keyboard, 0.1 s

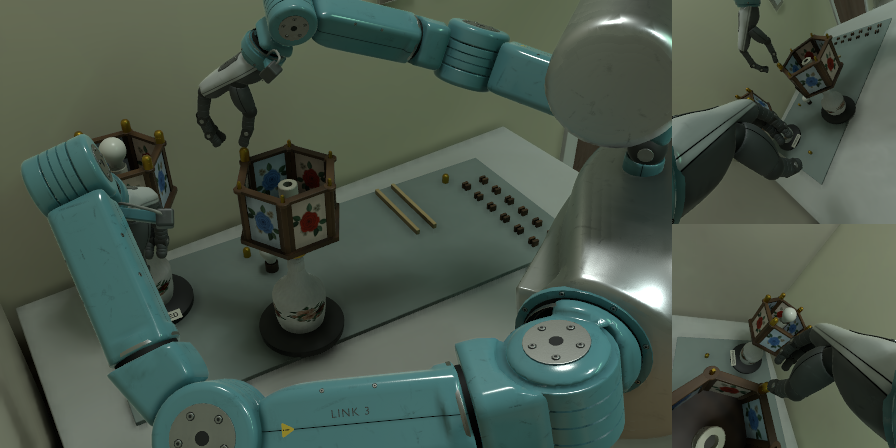R -185 557 963, -1 100 -4, -96 0 29, 25, tips 15 27 124, 24 67 125, 7 67 126. L -257 573 693, 0 100 0, -2 0 -100, 34, tips 15 -22 124, 24 -71 125, 7 -71 125. Base. Camera 927, -3 60 80, 100 5 0

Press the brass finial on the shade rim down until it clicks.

R> f5 L> x1
